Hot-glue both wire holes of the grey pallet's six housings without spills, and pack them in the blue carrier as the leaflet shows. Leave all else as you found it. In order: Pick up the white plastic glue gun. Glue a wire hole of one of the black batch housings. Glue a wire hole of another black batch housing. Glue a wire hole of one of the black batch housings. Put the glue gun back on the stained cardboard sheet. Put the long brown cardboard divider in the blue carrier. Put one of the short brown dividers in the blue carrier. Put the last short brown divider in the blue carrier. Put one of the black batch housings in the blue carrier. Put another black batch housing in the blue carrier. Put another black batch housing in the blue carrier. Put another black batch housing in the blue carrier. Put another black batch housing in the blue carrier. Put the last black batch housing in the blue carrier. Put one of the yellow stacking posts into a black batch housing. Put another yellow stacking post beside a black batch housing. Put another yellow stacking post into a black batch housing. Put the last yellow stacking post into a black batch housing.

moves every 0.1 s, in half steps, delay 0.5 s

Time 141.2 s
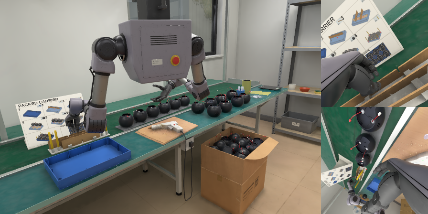C517 R484590631414482451484598492088t515495624i525598625m505598626r485598622l462595607e561580578 L358633570500600499566499425015t515468624i522438625m505438625r489460566l473462559e420590485

Lt499497500i500505500m500505500
hold
Lt501495498i500503498m500502498r500500499
Lt502488496i500505497m500504497r500500497l500500498
Lt502483493i499507496m500506496
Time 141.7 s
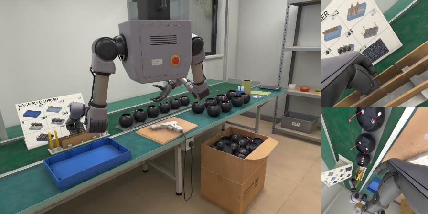C517 R484590631414482451484598492088t515495624i525598625m505598626r485598622l462595607e561580578 L358639570500600500566500425006t516464624i521443625m505443625r489460566l473462559e421590486

Lt502485494r500500497l500500497
Li499508497m500507497r500500497
Lt502486495r500500497l500500498
Lr500500497l500500498
Lm500507496r500499497l500500498
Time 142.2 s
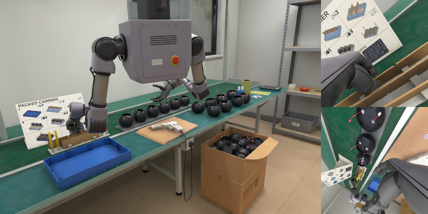C517 R484590631414482451484598492088t515495624i525598625m505598626r485598622l462595607e561580578 L358639570500600500566500425000t515462624i521448625m505447625r489460565l473462559e421590486

hold
L500496498r500499498l500499498
L502486498
L500464500r500499498l500499498
L500432500
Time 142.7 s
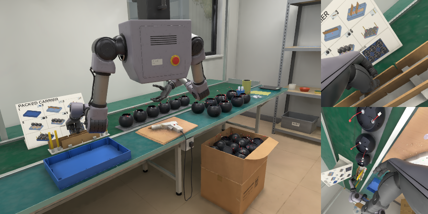C517 R484590631414482451484598492088t515495624i525598625m505598626r485598622l462595607e561580578 L358639570500600500566500425000t515461623i521448625m505447625r489460560l473462555e421590486

L500410500
L500408500r500499499l500499499
L500408502
L500406500
L503418488500504500500
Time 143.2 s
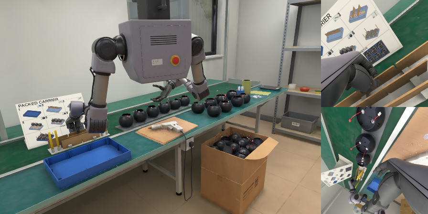C517 R484590631414482451484598492088t515495624i525598625m505598626r485598622l462595607e561580578 L359637570500600500566500425000t515461624i521448625m505448625r488459557l473461552e421590485

L508440468500510500500
L515464445500516498500
L519486423500524498500
L521496419500526500500
L520500435500520498500
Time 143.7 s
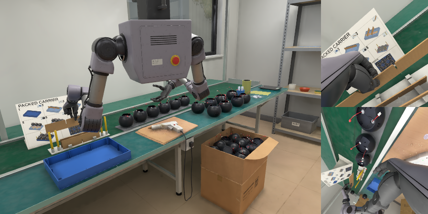C517 R484590631414482451484598492088t515495624i525598625m505598626r485598622l462595607e561580578 L359613570500600500566500425000t515461623i521447625m505448624r488457555l472460551e414588486

L517502449500516498500
L513502455500516498500
L510500469500512498500
L507500488
hold
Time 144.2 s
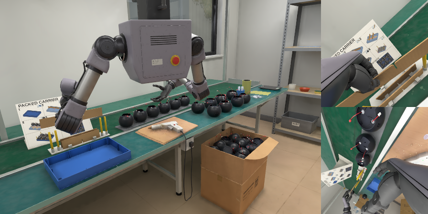C517 R484590630414482451484598492088t515495624i525598625m505598626r485598622l462595607e561580578 L363601555499600500553501415000t515461623i521447625m505448624r488457555l472460551e398575458

hold
hold
hold
hold
L498500500
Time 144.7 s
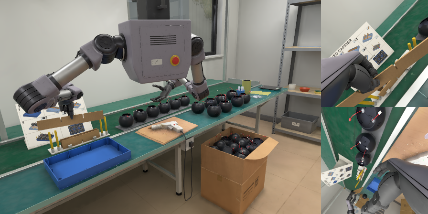C517 R484590630414482451484598492088t515495624i525598625m505598626r485598622l462595607e561580578 L366601545499600500544500410000t515461623i521447625m505448624r488457555l472460551e380546441

hold
hold
hold
hold
B495496506
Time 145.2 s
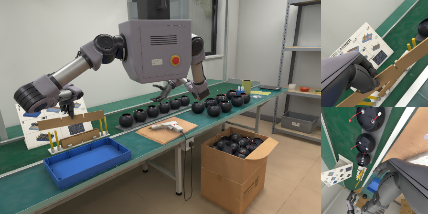C517 R484590631414482451484598492088t515495624i525598625m505598626r485598622l462595607e561580578 L366601545500600500544500410000t515461623i521447625m505448624r488457555l472460551e380546441

B485487518
B474476533
B466468544
B461462552
B460461553
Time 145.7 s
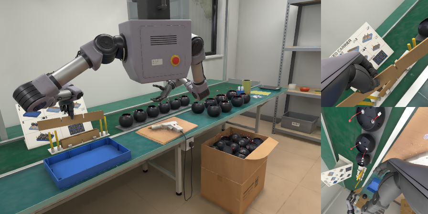C517 R484590631414482451484598492088t515495624i525598625m505598626r485598622l462595607e561580578 L366601545500600500544500410000t515461623i521447625m505448624r488457555l472460551e380545441

B462463550
B468469542
B477478531
Li499509497m500506498 B487488517
hold
